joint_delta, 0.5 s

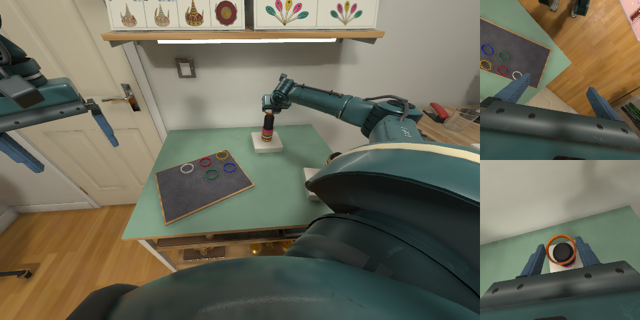R joints 67 76 -68 81 48 -54 -126, 567 -610 1012, 61 -43 -67, -59 -81 -1, 58. L joints 109 18 -87 80 -74 102 -116, 478 49 1150, 0 0 -100, 0 100 0, 110. Torso joints 417. Base. Head -38 43. Camera 94 -51 1351, 57 -45 -68, -62 -79 0

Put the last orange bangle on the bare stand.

R471493491490480532527496 B500500500
